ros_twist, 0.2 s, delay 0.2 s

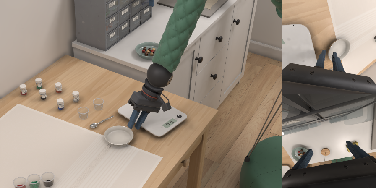R 775 132 960, 0 0 -100, 0 -100 0, 110. L 494 780 793, 22 39 -89, 45 77 45, 23. Camera -172 1881 1856, 41 -70 -58, -85 -52 3

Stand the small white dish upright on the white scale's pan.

right_twist: {linear: {x: 0.000, y: 0.000, z: 0.000}, angular: {x: 0.00, y: 0.00, z: 0.00}}
right_gripper: {position: 0.110}
left_twist: {linear: {x: 0.010, y: 0.015, z: -0.032}, angular: {x: 0.00, y: 0.00, z: 0.00}}
left_gripper: {position: 0.023}
